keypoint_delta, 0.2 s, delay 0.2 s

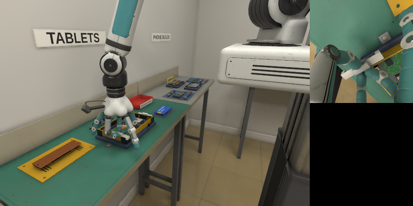R -124 332 565, 0 100 0, 46 -1 89, 12, tips 0 -13 132, 93 -30 143, 8 11 132, -8 11 132, -93 -30 143. Base. Camera 401, 0 35 94, 100 -1 0

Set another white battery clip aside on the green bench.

R492538453505500508495500488t500504498i502499499m501497499r500496498l497499499 B500500500
